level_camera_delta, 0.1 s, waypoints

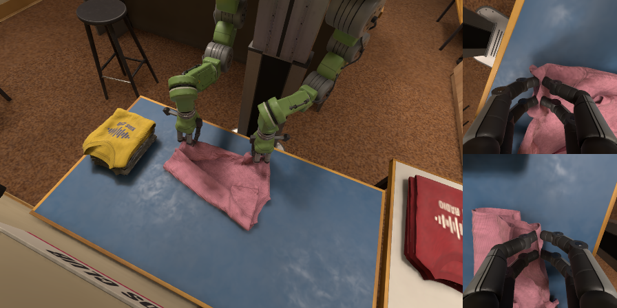R -113 734 521, 0 100 0, 34 0 94, 0, tips 18 -8 145, 18 7 144, -18 7 144, -18 -9 144. L 153 762 467, 0 100 0, 7 0 -100, 1, tips 19 9 144, 18 -8 144, -18 -8 144, -18 8 144. Base. Camera 1615, 5 85 53, 100 -6 0

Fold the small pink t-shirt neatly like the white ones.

R500499490500499500500t500522488i500470481m500470481r500532480 L501500490500500500499t500478488i500531481m500532480r500469480 B492496500
